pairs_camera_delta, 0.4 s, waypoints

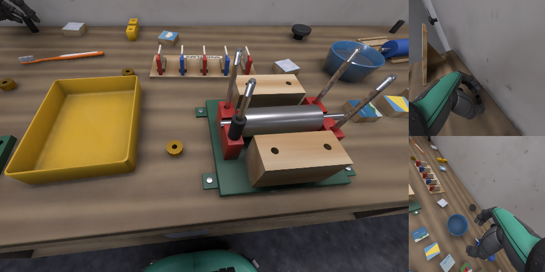R 427 -252 205, -4 57 82, -52 -71 47, 59, tips 15 10 124, 23 84 125, 6 84 126, -10 41 66, -21 39 59. L -488 -326 457, 4 10 99, 99 14 -5, 32, tips 15 -23 125, 24 -70 125, 6 -71 126, -10 -40 66, -21 -39 59. Base. Head -7 36. Camera 248, 4 -57 -82

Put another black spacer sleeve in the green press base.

R: position x=+0 y=+0 z=+0 grip=-1 thumb thumb_x=+0 thumb_y=+0 thumb_z=+0 middle middle_x=+0 middle_y=+0 middle_z=+0 ring ring_x=+0 ring_y=+0 ring_z=-1 little little_x=+0 little_y=+0 little_z=+0 | L: position x=+0 y=+5 z=+6 thumb thumb_x=+0 thumb_y=+0 thumb_z=+0 index index_x=+0 index_y=+0 index_z=+1 middle middle_x=+0 middle_y=+0 middle_z=+0 ring ring_x=+0 ring_y=+0 ring_z=+0 little little_x=+0 little_y=+0 little_z=+0 | base forward=+0 left=+0 turn_left=+0.0 | head pan=-0.1 tilt=+0.0
